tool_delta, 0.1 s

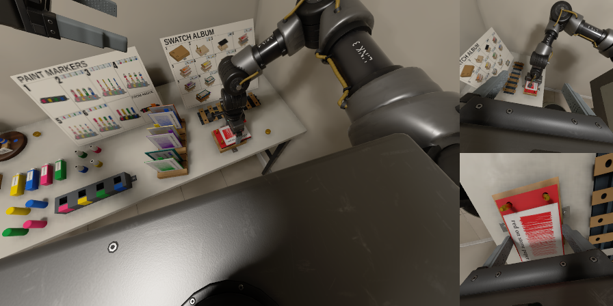R 14 586 381, 1 100 1, -40 0 92, 99. L -197 140 308, 76 54 36, 42 0 -91, 110. Base. Head -18 65. Camera 1429, 0 90 43, 100 0 0

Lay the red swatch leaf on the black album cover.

R500500503500500500495 L500500500 B500500500
